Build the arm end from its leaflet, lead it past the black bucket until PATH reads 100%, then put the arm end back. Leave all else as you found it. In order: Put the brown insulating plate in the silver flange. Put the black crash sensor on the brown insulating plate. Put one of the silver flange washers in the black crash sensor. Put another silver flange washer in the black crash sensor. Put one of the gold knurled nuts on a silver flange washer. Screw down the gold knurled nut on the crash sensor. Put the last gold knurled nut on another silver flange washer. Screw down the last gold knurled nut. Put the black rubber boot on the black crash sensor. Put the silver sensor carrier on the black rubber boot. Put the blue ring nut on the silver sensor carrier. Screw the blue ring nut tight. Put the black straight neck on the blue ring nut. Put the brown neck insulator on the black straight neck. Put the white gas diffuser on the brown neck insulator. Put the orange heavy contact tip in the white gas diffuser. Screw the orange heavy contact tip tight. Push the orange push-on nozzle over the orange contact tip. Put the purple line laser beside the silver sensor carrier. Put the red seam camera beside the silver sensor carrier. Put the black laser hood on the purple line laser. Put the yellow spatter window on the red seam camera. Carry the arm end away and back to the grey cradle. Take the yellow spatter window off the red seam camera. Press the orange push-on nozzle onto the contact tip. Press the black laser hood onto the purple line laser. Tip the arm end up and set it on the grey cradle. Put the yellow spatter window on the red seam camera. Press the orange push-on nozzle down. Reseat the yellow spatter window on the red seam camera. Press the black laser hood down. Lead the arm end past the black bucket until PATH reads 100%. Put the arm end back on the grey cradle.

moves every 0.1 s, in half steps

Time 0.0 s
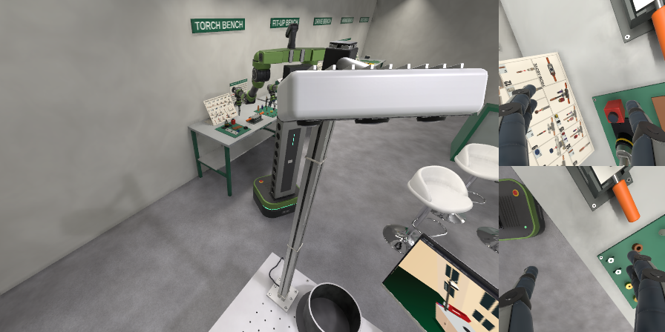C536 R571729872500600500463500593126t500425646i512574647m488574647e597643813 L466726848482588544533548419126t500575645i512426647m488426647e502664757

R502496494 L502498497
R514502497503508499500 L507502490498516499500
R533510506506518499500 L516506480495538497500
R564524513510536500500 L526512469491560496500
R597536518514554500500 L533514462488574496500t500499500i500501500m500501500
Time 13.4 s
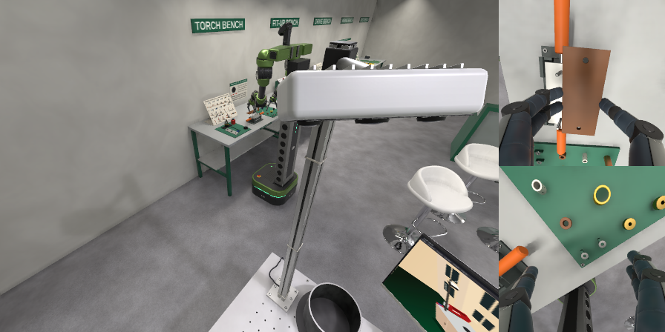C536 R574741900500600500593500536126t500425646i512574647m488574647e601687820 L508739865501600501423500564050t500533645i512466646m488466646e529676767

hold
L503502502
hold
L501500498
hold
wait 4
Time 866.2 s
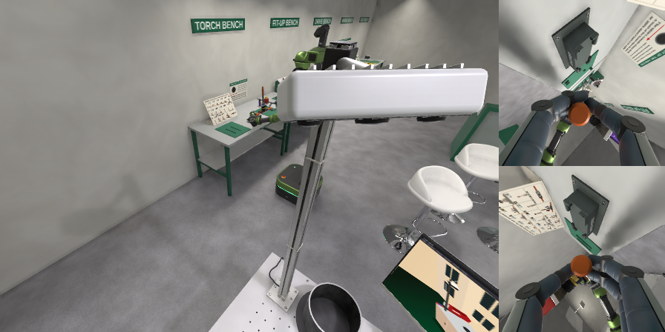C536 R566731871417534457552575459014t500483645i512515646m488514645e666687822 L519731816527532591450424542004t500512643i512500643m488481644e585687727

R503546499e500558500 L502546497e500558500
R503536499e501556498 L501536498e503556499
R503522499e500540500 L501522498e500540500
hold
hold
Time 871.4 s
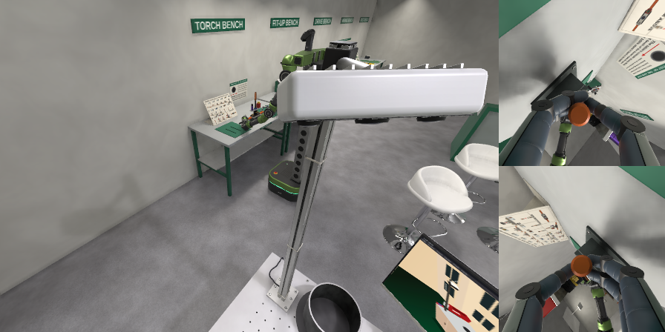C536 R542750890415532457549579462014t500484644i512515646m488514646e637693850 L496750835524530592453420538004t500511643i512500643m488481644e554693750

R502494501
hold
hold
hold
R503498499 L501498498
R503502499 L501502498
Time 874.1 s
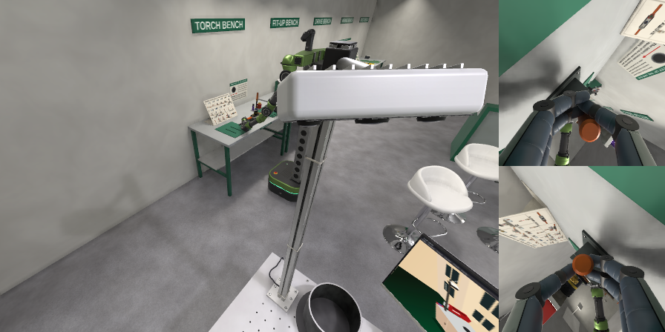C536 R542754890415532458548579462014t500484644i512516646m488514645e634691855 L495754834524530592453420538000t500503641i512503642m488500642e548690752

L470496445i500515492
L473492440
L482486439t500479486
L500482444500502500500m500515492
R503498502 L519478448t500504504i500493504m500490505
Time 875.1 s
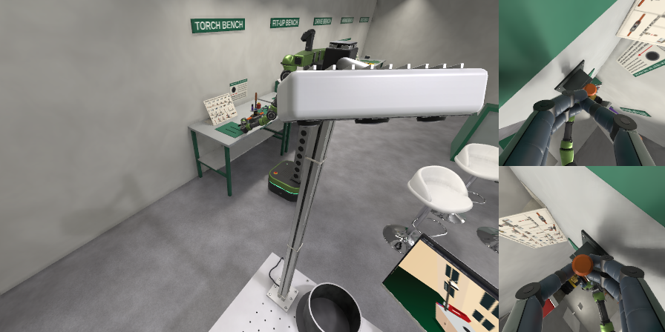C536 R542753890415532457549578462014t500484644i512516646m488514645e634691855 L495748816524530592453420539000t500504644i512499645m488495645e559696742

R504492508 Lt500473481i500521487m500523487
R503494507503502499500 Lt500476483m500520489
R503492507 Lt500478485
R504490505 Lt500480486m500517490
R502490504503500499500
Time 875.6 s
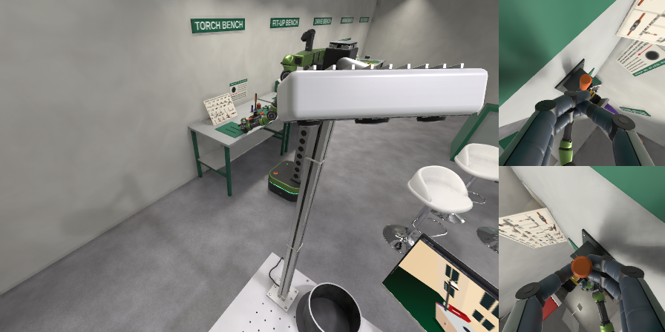C536 R543753890415533458549579462014t500484644i512515646m488514645e635692853 L495748815525530592453420538000t500499641i512503643m488501643e559696742

hold
R502490504
hold
hold
hold
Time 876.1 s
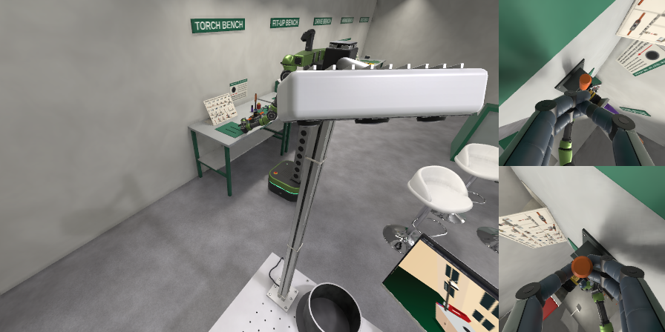C536 R543752890416533458550579463014t500484644i512515646m488514645e636692852 L495748815525530592453420538000t500499641i512503643m488501643e559696742

hold
R501496506t500513495i500482492m500490497 L510492492502482480500
Rt500501500i500499500m500499500 L519484484504464459500
Rt500498500i500501500m500501500 L528480478508452440500
R502496504t500497500i500502500m500502500 L529476476513450429500i500516490m500516490
Rt500495500i500501499m500502499 L529476476519450420500t500491494i500505496m500506496
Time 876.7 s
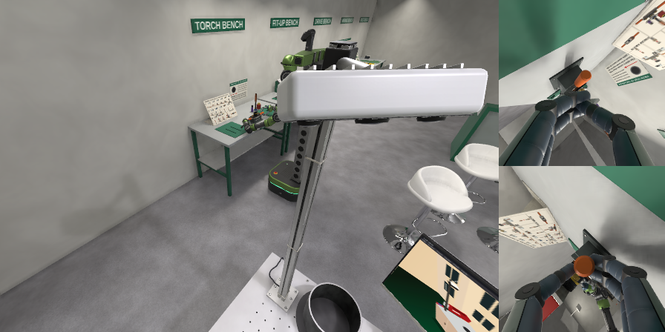C536 R543752890415533458549579463019t500482644i512520647m488518646e635692853 L498745813513523596429435525000t500499641i512503643m488501643e575699739

R503496502t500491501i500506499m500507500 L527476475525450415500t500514502i500484502m500486502
R517492507t500490501i500510499m500511500 L530476474528452415500t500528504i500474503m500473503
R534486511t500492501i500510499m500512500 L529476476529456416500t500527505m500476503
R552474512t500495500i500505500m500507500 L532478478531460420500t500524504i500476503m500479502
R562462509i500501500m500502500 L533480484533464421500t500511501
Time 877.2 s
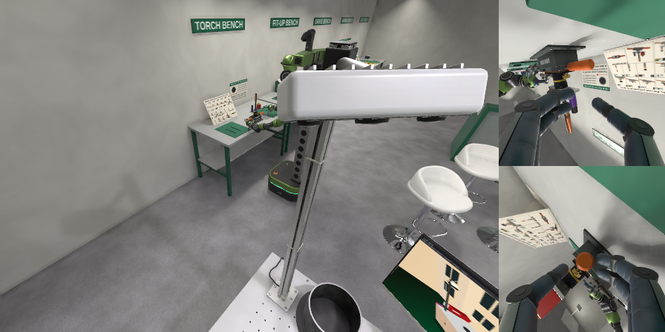C536 R546751892415533458549579463042t500471645i512530646m488530646e638693851 L502741809491506599402482492032t500526645i512478646m488476646e597699733

R565450501m500499500 L535486495533466421500
R563444493501504498500t500498500m500499500 L533492506533470421500
R549440483511524498500 L526500515531474424500
R534434475521546498500 L521508522530476426500
R523424470526568494500 L516512526529476427500
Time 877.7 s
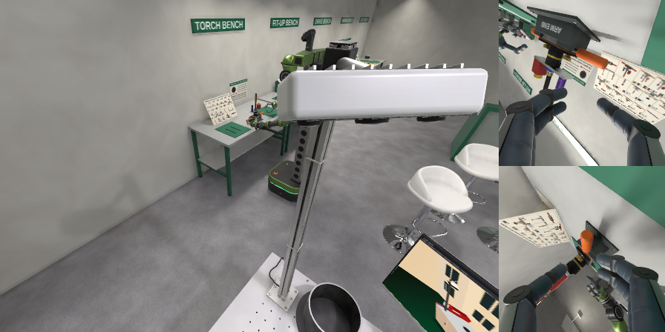C536 R556741892413536467547580462043t500469645i512529646m488530646e650699834 L507739810471495596410535475043t500531645i512470647m488470646e607697725

R521406463525582488500 L514516529528474425500
R519392459520588482500i500501500 L512516532528472422500
R518386457510584478500 L510518534525470425500
R513382460501578474500 L509518536523468428500
R494390459490568469500 L508518535519468430500
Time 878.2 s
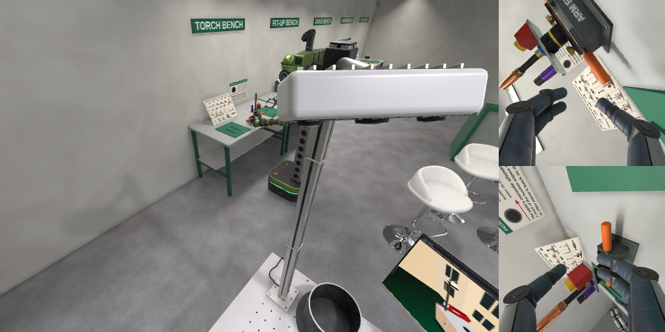C536 R559722886414548520534580451044t500469645i512530646m488530646e672697805 L508742816452497588444578472043t500531645i512470647m488470646e605696720

R466398457480558462500 L508516535518466432500
R441414459469550457500 L508516535515466433500
R417434462459544447500 L507514536514462434500
R401456460452540440500 L505514535512460433500
R393468462443536428500 L505514538510454429500
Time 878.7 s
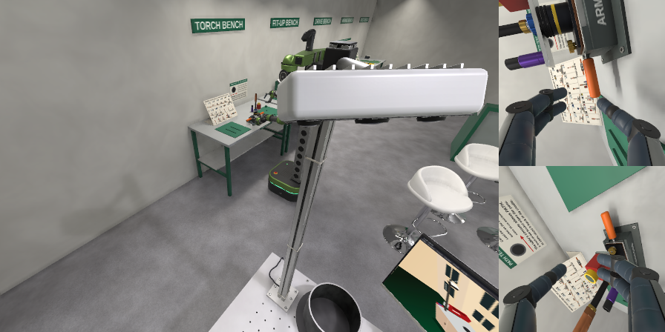C536 R548707881441573534532560427044t500469645i512530646m488529646e664700818 L509746822434513574489596473043t500531645i512470647m488470646e598697720

R395474466437530422500 L505514538507454430500
R410474472440524422500 L505510528505464447500
R430476478446516426500 L506506516
R453478484461510441500
R471482489472506456500
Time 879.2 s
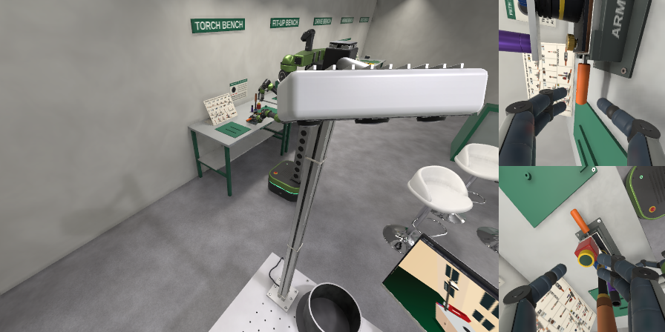C536 R532704876487599508536513408044t500469645i512530646m488529646e619691832 L509749827427533560525594478043t500531645i512470647m488470646e593699726

R485488494482504473500
R492494497489502485500
hold
hold
hold
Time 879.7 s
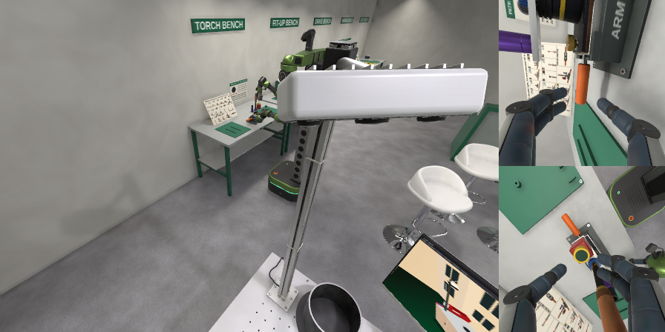C536 R530703875499600500536500407044t500469645i512530646m488529646e610686835 L510748827427534560526594479043t500531645i512470647m488470646e593699726

hold
hold
R502528501500502500500
R502554504
R502570504501502498500
R502564504
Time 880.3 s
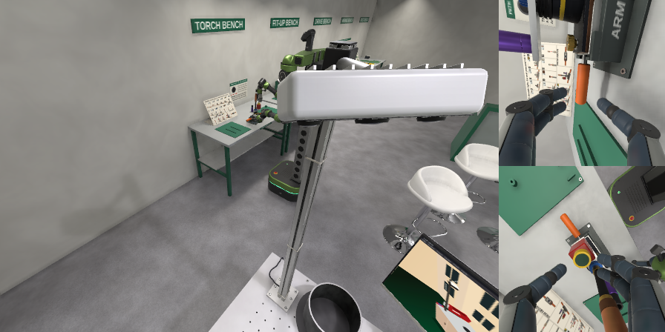C536 R530709875500600500535500406044t500469645i512530646m488529646e612687835 L510748827427533560526594479043t500531645i512470647m488470646e593699726

R502544501
R503524499500500500500
hold
Rt500504500i500496500m500496500
Rt500512500i500488500m500489500
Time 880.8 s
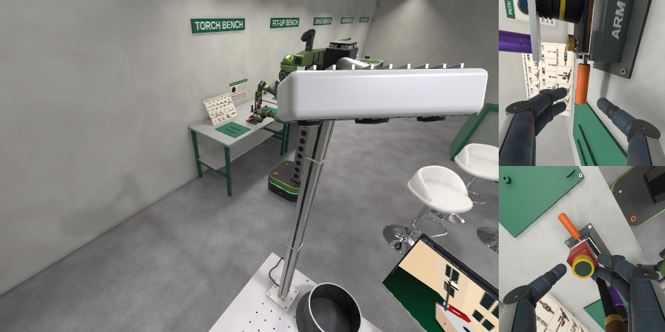C536 R530715875500600500535500406043t500469645i512530646m488529646e613688835 L510748827427533560526594479043t500531645i512470647m488470646e593699726

Rm500489500
Rt500511500i500488500m500489500
Rt500506498i500496499m500495499
Rt500517492i500488495m500486495
Rt500528485i500479491m500478490
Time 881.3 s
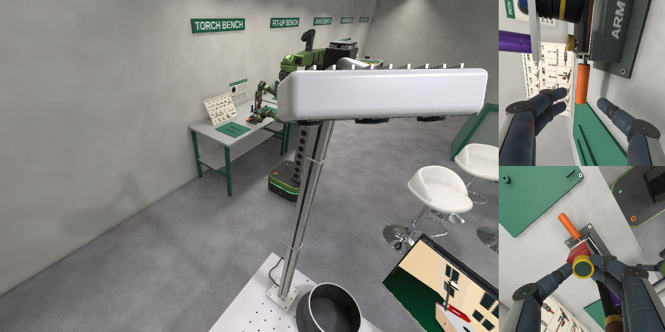C536 R530715875500600500535500406023t500480645i512520646m488520647e613688835 L510748827427533560526594479043t500531645i512470647m488470646e593699726

Rt500523489i500483493m500481492
Ri500483493
Rt500525488i500480492m500479491
Rt500528485i500478490m500476489
hold
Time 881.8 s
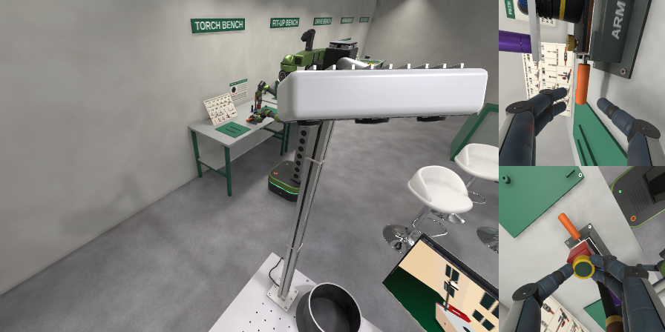C536 R530715876500600500535500406021t500481644i512519646m488520646e613688835 L510748827427533560526594479043t500531645i512470647m488470646e593699726

Rm500477490
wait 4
R503494499
hold
hold
hold
R503492499
hold
hold
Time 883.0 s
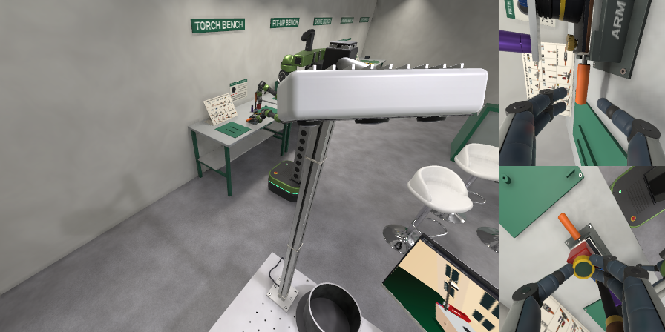C536 R530714876500600500535500406021t500482644i512519646m488520646e613688835 L509748827427534560526594479043t500531645i512470647m488470646e593699726

Rt500514495i500488496m500487496
Rt500499500i500499500m500499500
Rt500498500i500501500m500501500
Rt500497500i500502500m500502500
Rt500497500i500503500m500503500
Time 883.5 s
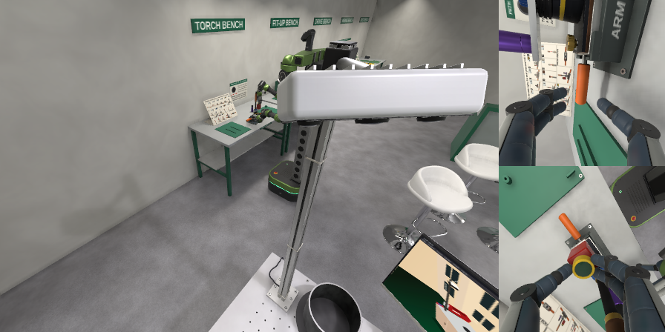C536 R530714876500600500535500406026t500479644i512521646m488522646e613688835 L510748827427533560526594479043t500531645i512470647m488470646e593699726

Rt500492501i500508500m500507500
Rt500492501i500508500m500508500
Rm500506500
hold
hold
hold
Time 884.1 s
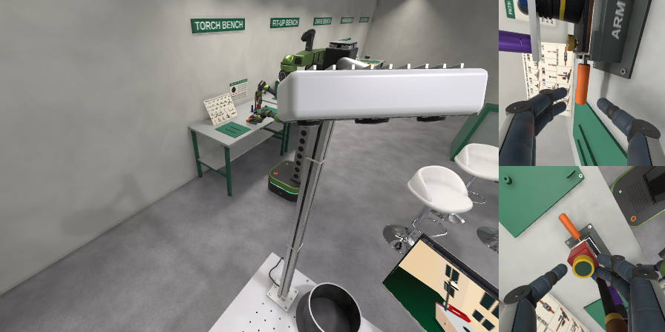C536 R530714876500600500535500406043t500469645i512530646m488530647e613688835 L510748827427533560526594479043t500531645i512470647m488470646e593699726

Rt500499500
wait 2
R501486498
R501462498
R501430498
R501398498
R503376499
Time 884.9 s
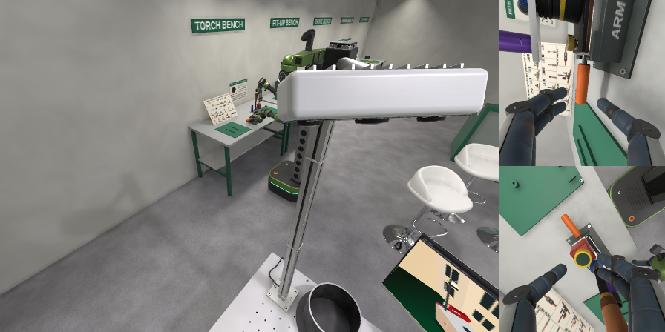C536 R530704876500600500535500406044t500469645i512530646m488530647e611687835 L510748827427533560526594479043t500531645i512470647m488470646e593699726

R501362498
R497358493
R491362484
R477388467
R460428445
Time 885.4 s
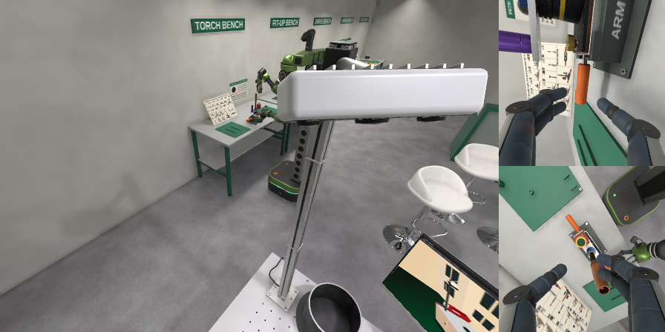C536 R528679873500600500535500406044t500469645i512530646m488530647e600679838 L510748827427533560526594479043t500531645i512470647m488470646e593699726

R453466438
R457488443
R468498458
R481500472
R490500483
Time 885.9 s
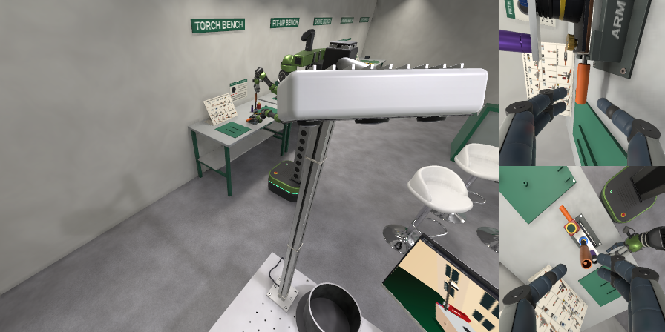C536 R520677864501600500535500406044t500469645i512530646m488530647e593674834 L509748827427533560526594479043t500531645i512470647m488470646e593699726

R495500489
hold
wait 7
R504500501
hold
hold
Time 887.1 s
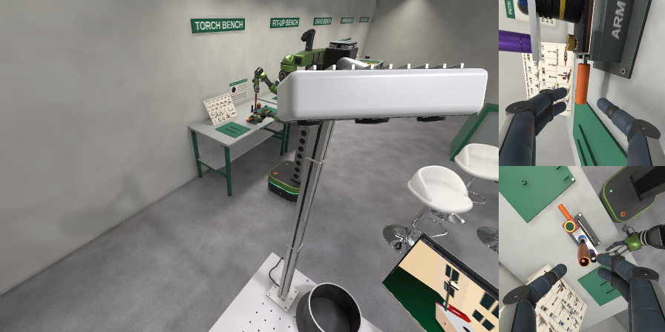C536 R520677863500600500535500406044t500469645i512530646m488530647e593674833 L510748827427533560526594479043t500531645i512470647m488470646e593699726

R503522499
R503544499
R503560499
R503562499
R503554499
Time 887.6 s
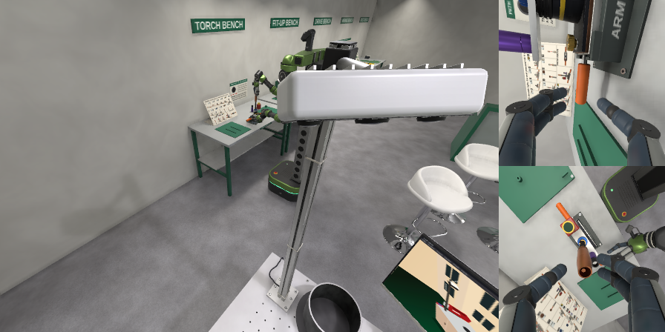C536 R520686863501600500535500406044t500469645i512530646m488530647e596677833 L510748827427533560526594479043t500531645i512470647m488470646e593699726

R503544499
R503528499
hold
hold
Rt500503500i500497500m500496500
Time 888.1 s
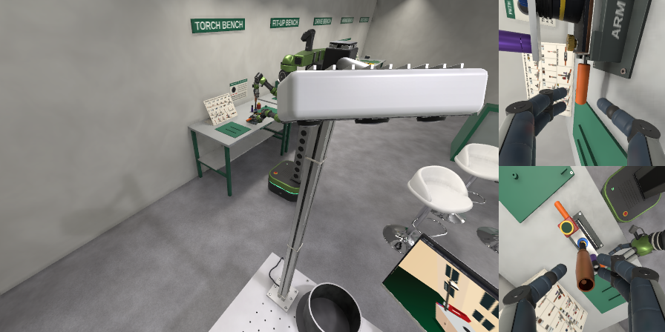C536 R520691863500600500535500406044t500469645i512530646m488530647e599679832 L510748827427533560526594479043t500531645i512470647m488470646e593699726

Rt500511500i500489500m500488500
Rm500488500
Rt500511500i500489500m500488500
Rt500510500i500489500m500490500
Rt500506498i500495499m500494498
